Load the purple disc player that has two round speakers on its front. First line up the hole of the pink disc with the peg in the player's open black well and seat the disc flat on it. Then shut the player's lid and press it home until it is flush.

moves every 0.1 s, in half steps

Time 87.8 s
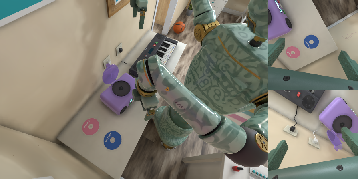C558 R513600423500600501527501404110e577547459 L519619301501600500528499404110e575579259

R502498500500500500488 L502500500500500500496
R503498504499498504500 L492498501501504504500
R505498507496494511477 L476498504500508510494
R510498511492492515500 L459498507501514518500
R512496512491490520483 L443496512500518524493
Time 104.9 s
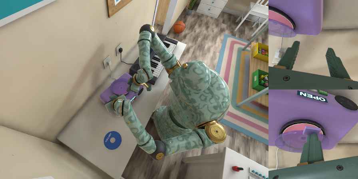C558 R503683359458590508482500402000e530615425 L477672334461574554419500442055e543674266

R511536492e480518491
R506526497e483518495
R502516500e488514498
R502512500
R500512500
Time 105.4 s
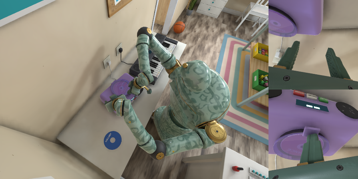C558 R504688358458590508482500402000e526619423 L477672334461574554419500442055e543673266

R500514502
R500516502
R500516502
hold
hold
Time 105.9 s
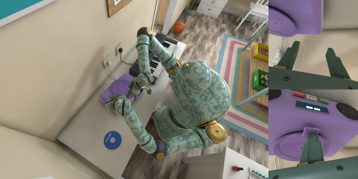C558 R504689358457590507482500402000e526619423 L478672334461574554419500442055e543674266

R500488502e503500504
R505460503500500498538e516486510
R525426506e537464516
R551410512500500500540e554452517
R567412515502500500540e562450520
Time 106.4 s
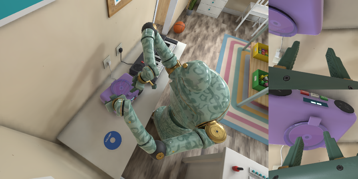C558 R511674359458591507482500402055e533613426 L478672334461574555419500442055e543673266

R570420517502500500540e562454520 L500500500
R559434514500502500540e554464517
R544454511e540476511
R523476506
hold
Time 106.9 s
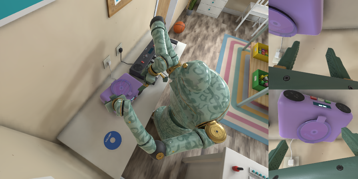C558 R522661362458590507482499402110e545605430 L477672334461574554419500442055e543674266

hold
hold
hold
hold
hold
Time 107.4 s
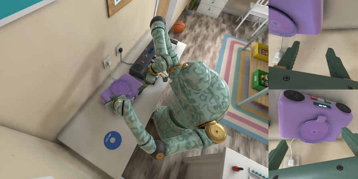C558 R522661362458591507482500402110e545605430 L477672334461574554419500442055e543673266

hold
hold
hold
hold
hold
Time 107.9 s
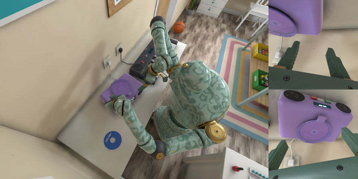C558 R522661362458591507482500402110e545605430 L477672334461574554419500442055e543673266

done
